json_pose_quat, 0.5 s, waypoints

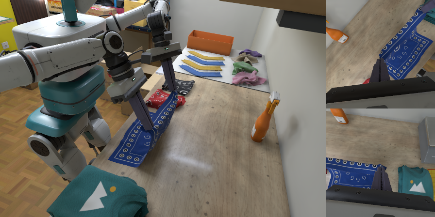R 466 -225 1045, 48 -3 -88, -8 -100 -1, 2. L 477 33 1044, 40 -22 -89, -69 -72 -13, 2. Base. Camera 616 -699 1466, -18 79 -58, 96 28 9
{"right": {"position": [0.466, -0.225, 1.045], "rotation": [0.005, 0.969, -0.040, 0.246], "gripper": 0.002}, "left": {"position": [0.477, 0.033, 1.044], "rotation": [0.026, 0.897, -0.376, 0.231], "gripper": 0.002}, "base": [0.000, 0.000, 0.000]}

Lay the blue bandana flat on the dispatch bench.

{"right": {"position": [0.551, -0.229, 0.967], "rotation": [0.009, 0.939, -0.039, 0.342], "gripper": 0.000}, "left": {"position": [0.562, 0.028, 0.966], "rotation": [-0.005, 0.868, -0.376, 0.325], "gripper": 0.000}}
